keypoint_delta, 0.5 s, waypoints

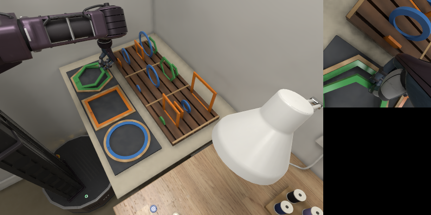R -299 652 714, -60 70 -39, 67 70 23, 2, tips 12 31 104, 20 44 106, 5 47 106, -8 36 47, -18 35 43. Base. Camera 1567, -1 82 58, 100 1 0

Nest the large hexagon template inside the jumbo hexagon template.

R487505497514518502544533515t500490500i499512500m500506499r500499503l500499503
